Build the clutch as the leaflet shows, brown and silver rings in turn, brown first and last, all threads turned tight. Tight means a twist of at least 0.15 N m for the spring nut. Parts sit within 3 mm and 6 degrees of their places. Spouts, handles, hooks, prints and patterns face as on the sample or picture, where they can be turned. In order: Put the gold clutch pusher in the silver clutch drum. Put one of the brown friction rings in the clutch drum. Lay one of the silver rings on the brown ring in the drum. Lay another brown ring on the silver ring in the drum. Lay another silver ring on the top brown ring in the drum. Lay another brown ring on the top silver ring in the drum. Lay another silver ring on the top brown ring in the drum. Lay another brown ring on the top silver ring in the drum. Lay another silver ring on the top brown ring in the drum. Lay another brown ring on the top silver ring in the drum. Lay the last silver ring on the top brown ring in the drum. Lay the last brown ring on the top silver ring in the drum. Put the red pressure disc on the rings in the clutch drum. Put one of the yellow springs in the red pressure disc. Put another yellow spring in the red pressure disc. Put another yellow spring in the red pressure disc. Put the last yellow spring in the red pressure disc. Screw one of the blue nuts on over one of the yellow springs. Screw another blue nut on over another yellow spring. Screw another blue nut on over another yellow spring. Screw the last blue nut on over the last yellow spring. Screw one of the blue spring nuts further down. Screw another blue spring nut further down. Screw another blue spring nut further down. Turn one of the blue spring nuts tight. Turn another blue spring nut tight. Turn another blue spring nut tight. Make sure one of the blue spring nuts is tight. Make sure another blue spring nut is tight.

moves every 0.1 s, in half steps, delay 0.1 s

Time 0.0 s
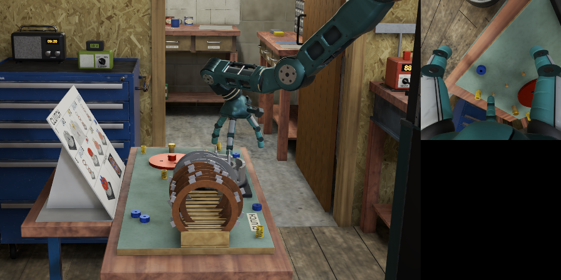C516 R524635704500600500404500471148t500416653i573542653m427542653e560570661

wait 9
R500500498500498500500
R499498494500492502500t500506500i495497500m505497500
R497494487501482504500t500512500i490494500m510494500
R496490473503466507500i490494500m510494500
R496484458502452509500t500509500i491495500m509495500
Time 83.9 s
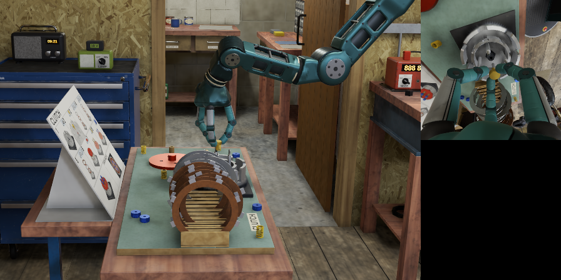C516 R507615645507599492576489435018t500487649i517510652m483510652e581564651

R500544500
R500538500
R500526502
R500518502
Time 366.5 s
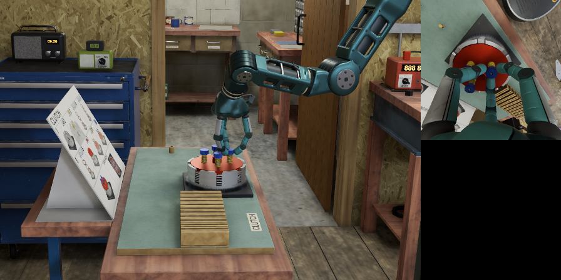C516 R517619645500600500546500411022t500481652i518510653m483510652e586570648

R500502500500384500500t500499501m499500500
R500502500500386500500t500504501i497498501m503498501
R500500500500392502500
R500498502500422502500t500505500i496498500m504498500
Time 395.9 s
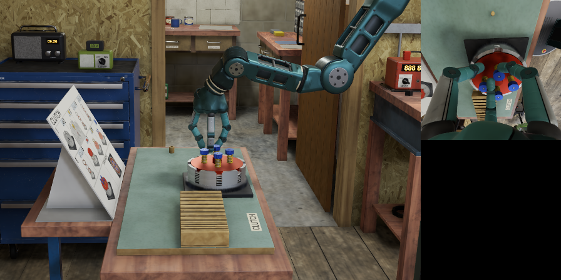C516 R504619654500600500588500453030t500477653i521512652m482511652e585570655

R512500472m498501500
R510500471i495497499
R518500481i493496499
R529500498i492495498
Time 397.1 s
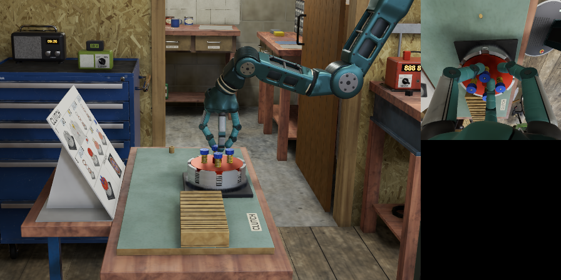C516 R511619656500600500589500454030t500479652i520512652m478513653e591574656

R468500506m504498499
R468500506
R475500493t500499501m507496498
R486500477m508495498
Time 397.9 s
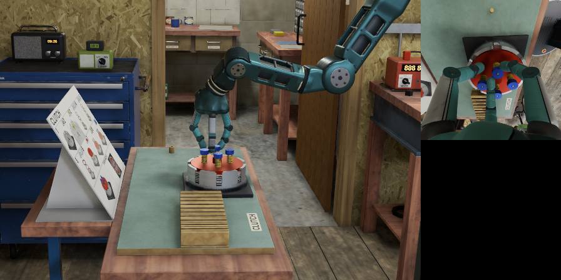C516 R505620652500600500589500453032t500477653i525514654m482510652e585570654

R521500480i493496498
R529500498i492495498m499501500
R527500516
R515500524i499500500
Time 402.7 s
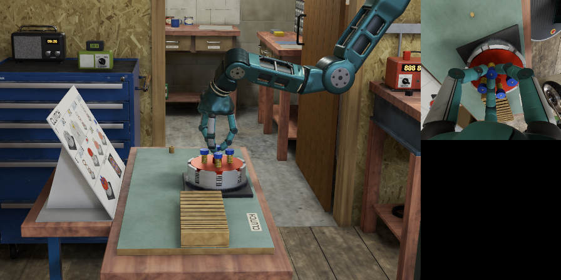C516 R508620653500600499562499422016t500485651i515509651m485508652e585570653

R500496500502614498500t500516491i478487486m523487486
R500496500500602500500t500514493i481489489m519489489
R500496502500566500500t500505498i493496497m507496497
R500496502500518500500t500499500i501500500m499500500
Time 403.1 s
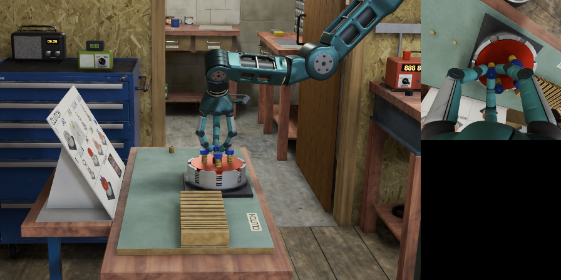C516 R508620653500600500492500400017t500484652i515509652m485509652e573560649

R500498500500462500500
R500500500500418500500t500498499i501500499m499501499
R500500498500394500500t500498499i501500499m498501499
R500500500500386500500t500498500
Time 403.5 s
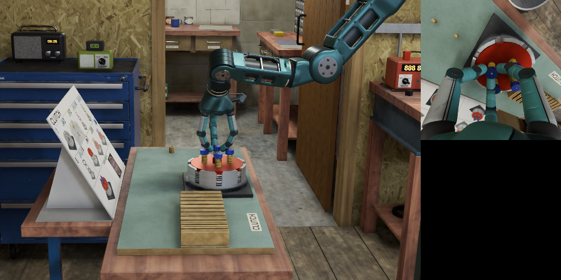C516 R508620653500600500526500403022t500482652i518510652m483510652e575563649

R500500500500384500500m498501500
R500500500500384502500t500500501i499500501m501500501
R500500500500388502500t500503501i498499501m502499501
R500500502500396500500m503498501
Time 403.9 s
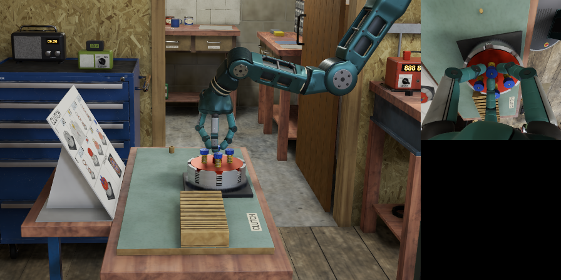C516 R508620653500600500588500453024t500481652i518510652m482510652e587571654

R500500502500434500500t500504500i496498500m504498500
R500500500500482500500t500501499i498499499m502499499
R502502500500540500500t500509495i487493493m514492492
R502502500500584500500t500517491i479488487m522487486
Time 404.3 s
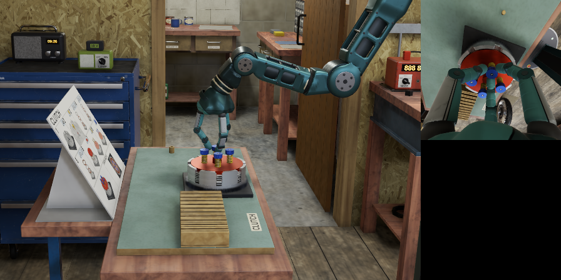C516 R508619653500600500599500485020t500483652i517510653m483510653e590573657

R502502500500608500500t500518490i477487485m524486484
R500500500500616500500t500520489i475486483m526485482
R500500500500618500500t500522487i473484481m528484480
R500498500500616500500t500523486i472484480m529483479
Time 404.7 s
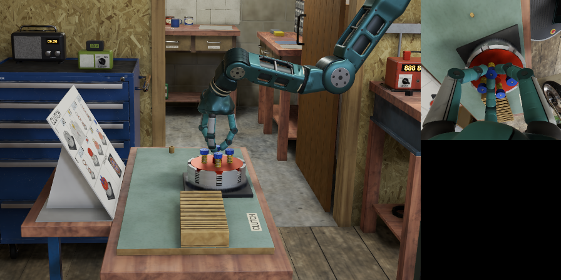C516 R508620653500600499562499422016t500485651i515508651m485509652e585570653

R500498500502614500500
R500498500502604498500m528483479
R500498500502568498500
R500498502500528500500
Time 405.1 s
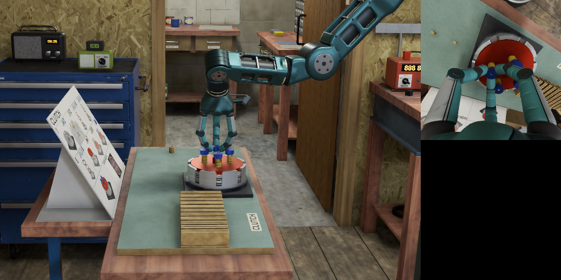C516 R508620653500600500493500400016t500485651i515508651m485509651e573560649

hold
hold
hold
hold
Rt500512494i485491491m515491491
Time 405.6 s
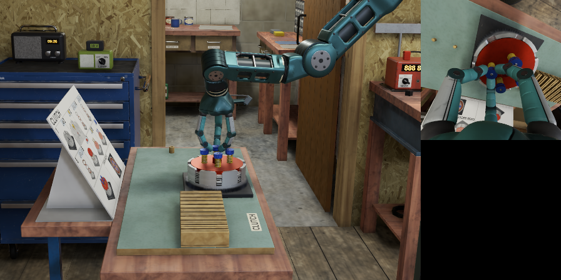C516 R508620653500600500488500401016t500485651i515508651m485509651e571558649

R498498500500494500500t500499500i499500500m501500500
R498498500500460500500i501500500m499500500
R498498500498422500500t500499500i501500500m499501500
R500500500498398500500t500499499i501500499m498501499
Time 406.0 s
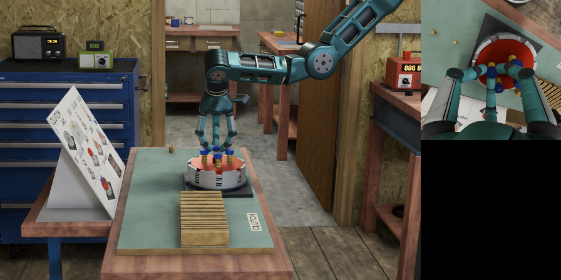C516 R508620653500600500507500400020t500483652i517510652m484509652e572560649

R500500500500388502500t500499499
R500500500500384502500m498501500
R500500500500384502500t500500501i501501500m500500501
R500502500500390500500t500501502i502501501m502499502
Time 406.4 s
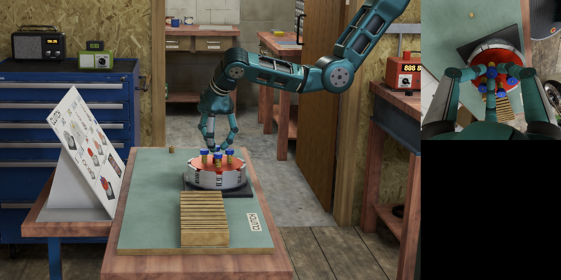C516 R508619653501600499576499435023t500482651i518510651m482510651e584569653

R500502502500400500500t500502502m503499501
R500500502500438502500t500504501m504498501
R500500502500484502500t500505500m501499500
R502502500500538500500t500506499m501499499
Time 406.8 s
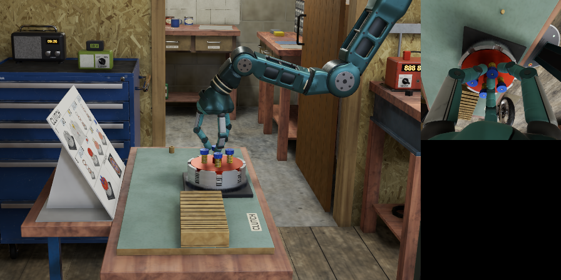C516 R508619653500600500599500486022t500484653i520511652m483510654e590573657

R504502501500580498500t500505498i494497498m509495496
R504502501500604498500t500514492i482490491m521488488
R504500503502614498500t500523485i472484482m530483479
R504500503502616498500t500526483i472484480m530482477
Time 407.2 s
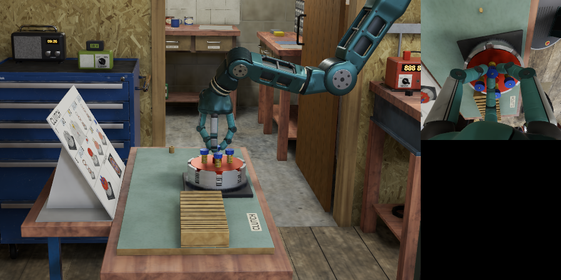C516 R508620653500600499576499435017t500486653i517510652m486508652e587571654

R504500501502618498500t500524485i471483480
R504498499502614498500
R505498495500602498500t500521488
R505496495500564500500t500520488
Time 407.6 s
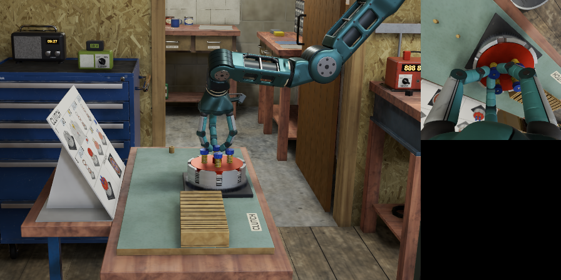C516 R508620654500600500506500400015t500489650i518510652m486508652e575562650

R504496493500526500500
hold
hold
R502498498500500500500
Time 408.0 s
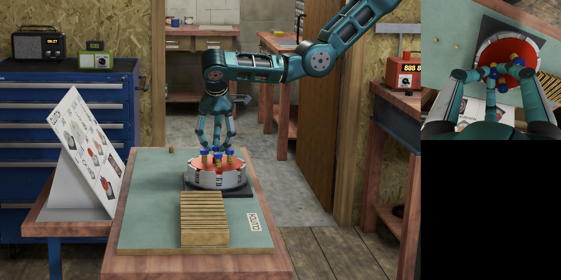C516 R508620654500600500487500401015t500490651i518510652m486508652e571559649

hold
Rt500519488i470483478m531484477
Rm531484477
R502500500500500500500i469483478m531484477
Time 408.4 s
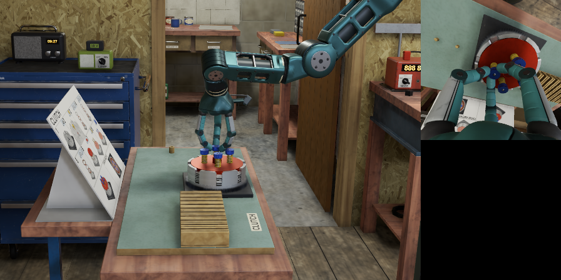C516 R508620654499600501488501401015t500490650i518510652m486508652e571559649

Ri469483478m531484477
Rt500518489i469483478m531484477
Ri469484478m532485477
R500500500500500500500i469484478m532485477
Ri468484478m532485477
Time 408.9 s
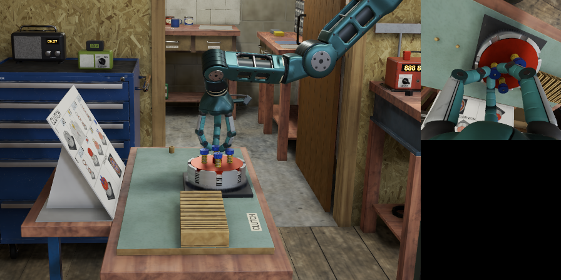C516 R508620654499600501489501401014t500491650i518511652m486508652e571559649

Rt500517490i468484478m532485477
Rt500516490i468484478m532486477
Ri468484478m532486477
R501498496500502500500t500509495i480490490m519492489
R502498490500504500500t500501500i498499500m502499500
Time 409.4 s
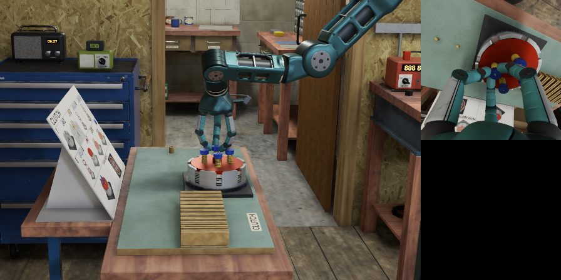C516 R508620655499600500489500401014t500492650i519511652m486508652e571559649

R502496488498504498500t500499500i501500500m499500500
Rt500499499i501501500m499501500
Rt500500498i501501499m499501499
R504500493t500500498i502501499m498501499
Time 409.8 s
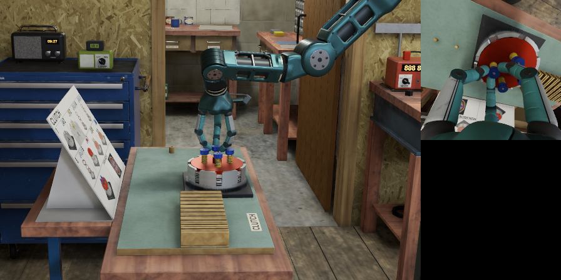C516 R508620654500600500487500401019t500487652i520512652m485509653e570558649

Rt500493500i505503500m495503500
Rt500491500
R502500498t500490501i506504502
Rt500494501i507504502
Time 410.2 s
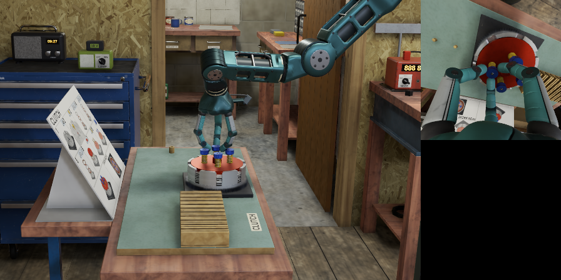C516 R508619653500600500487500401027t500481651i520512651m481511652e570558649

R500500500t500499501i508505502
R500500498i509505503
R500496498i509505503
R503488496i509505503
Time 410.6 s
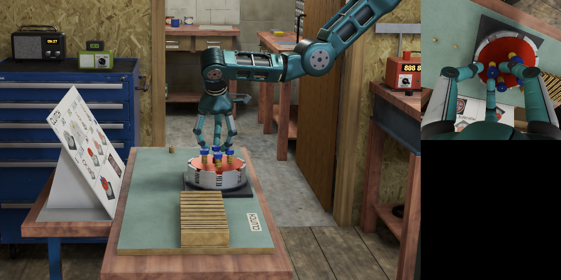C516 R508619653500600500487500401033t500476652i522513651m479512653e570558649

R499476496500494502500i509505502
R493464494500482502500
R487458495500464502500i502501500
R483462492500446502500i495497499
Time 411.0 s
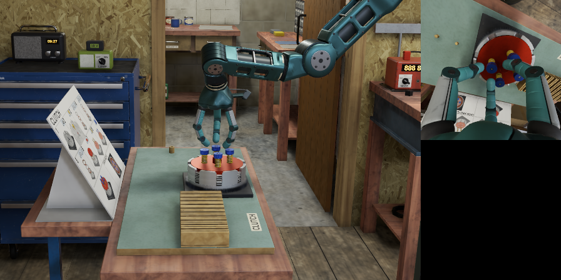C516 R507615653500600499492499400039t500476652i531518654m479512653e571558649

R482472488498432502500i492495499
R483482484498422502500i492495499
R487490483498416500500i493496499
R490496481500414500500
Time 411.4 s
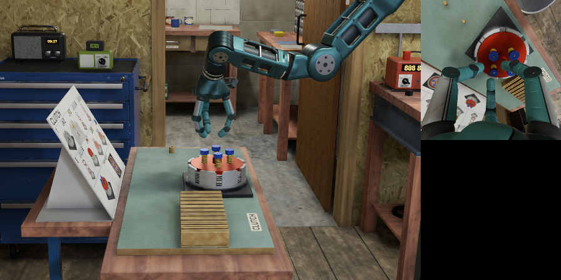C516 R504609650500600498537498407034t500476652i525514653m479512653e574562649

R492500482500416500500
R492504482502416502500
R493510484502420502500
R493518484502428502500
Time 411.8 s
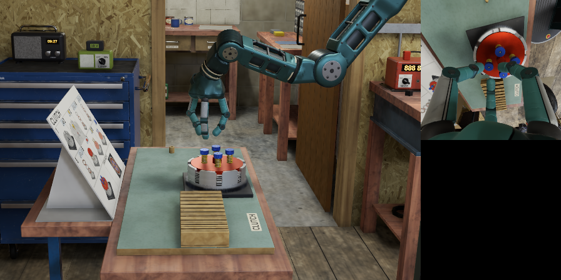C516 R502608646501600499584498445031t500476652i521512652m479512653e579565651

R495524487502442502500
R496524491500460502500
R499518496500478500500
hold
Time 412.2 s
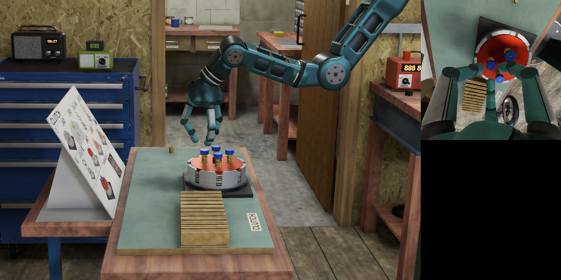C516 R500613643500600500599500485031t500476652i521512652m479512653e582568652

R500502500500498500500
hold
hold
R500506500
R500514502
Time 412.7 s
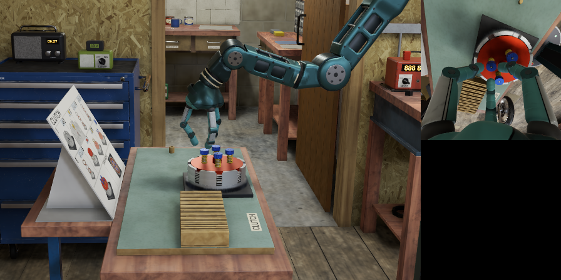C516 R500614643500600500599500489031t500476652i521512652m479512653e582568653

R502522502
R502524502
R500520500
R498512500t500503500i498499500m503499500
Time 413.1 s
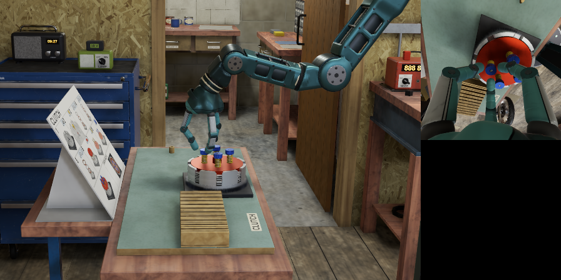C516 R501618644500600500599500488031t500476652i521512652m479512653e582568653

R498506500t500505500i496498500m504497500
R498504500
R500502500500502500500t500505500i496498500m505497500
R500500500500508500500t500505500i496498500m505497500
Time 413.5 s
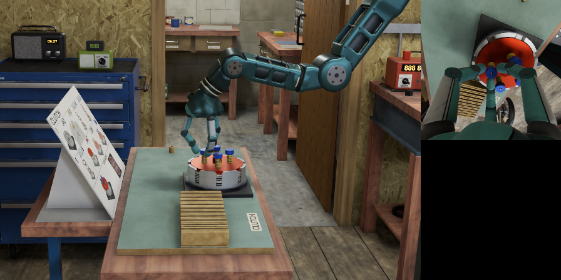C516 R500619643500600500599500488024t500480652i518510652m482510653e582568653

R500500500500540500500t500505500i501500500m505497500
R500500500500576500500t500504498i494497497m507496496
R500500500500602500500t500513492i482490489m518489488
R500502500502612500500t500522486i471483480m528484478
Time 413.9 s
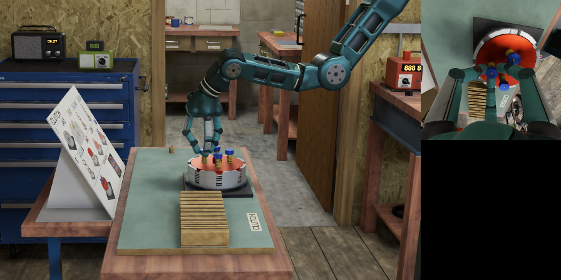C516 R500619644500600499592499462020t500483653i517510653m484509654e581567651

R500500500502616500500t500524485i470483478m530483477
R502498500500616500500
R502496500500608500500t500522487
R502496498500594500500t500518490i475486484m524486484
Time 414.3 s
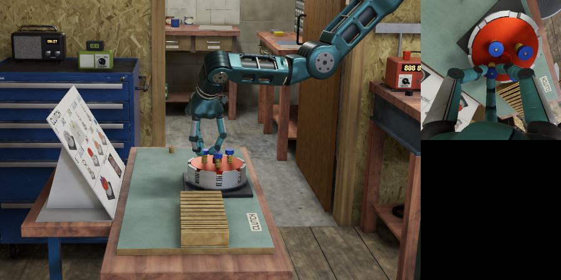C516 R500620644500600500536500407016t500485651i516509651m486508652e570557645

R502496498500560500500t500507497i490494495m510494495
R500496498500520500500t500499500i500500501m499500500
R500496498500472500500t500499500i501500500
R500498498500432500500t500499500i501501500m499501500
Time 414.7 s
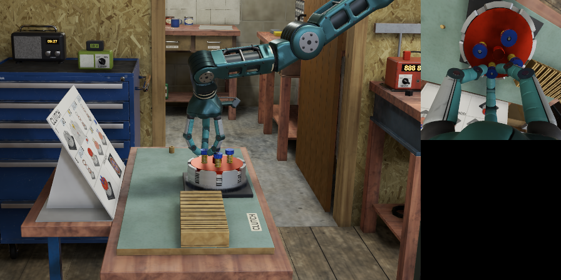C516 R500620644500600500493500400018t500484652i517510652m485509652e561546643

R500500498500404500500t500499499i501501499m499501499
R500500500500392500500
R500502500500386500500
R500502500500384500500t500498501i499500501m500500501
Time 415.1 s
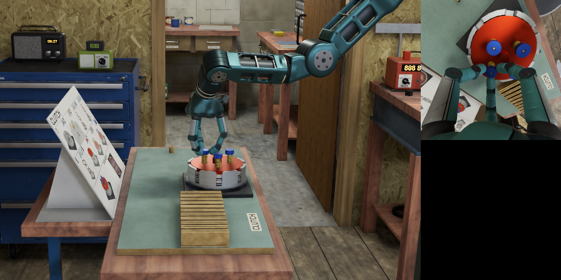C516 R500619643501600499550499413023t500481651i518511652m484509652e572559646

R500500500500392502500t500497501i497498501m502499501
R502500502500406502500
R502500502500442502500i501500500m504498501
R500500502500482500500m504498500
